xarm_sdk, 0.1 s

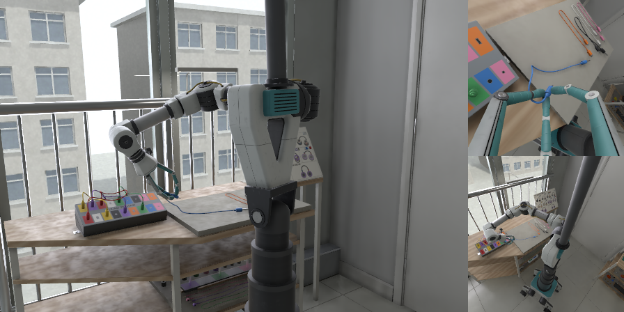R 492 -37 119, -10 -60 -80, -99 -4 16, 8, tips 0 -8 199, 14 9 200, -5 3 199. Base. Camera -628 870 533, 65 -74 -18, -75 -66 -1
arm.set_servo_cartesian([491.8, -37.0, 119.0, 169.0, -35.8, -81.3])
arm.set_gripper_position(37)
arm.move_thumb(0.0, -7.9, 198.6)
arm.move_index(14.5, 8.6, 199.6)
arm.move_middle(-4.9, 3.3, 198.6)
base.move(0.0, 0.0, 0.0)

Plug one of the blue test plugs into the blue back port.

arm.set_servo_cartesian([511.6, -25.7, 150.4, 178.9, -27.8, -89.0])
arm.set_gripper_position(0)
arm.move_thumb(0.0, 0.2, 195.6)
arm.move_index(1.5, 0.6, 194.6)
arm.move_middle(5.1, -2.8, 193.6)
base.move(0.1, 0.0, 0.0)
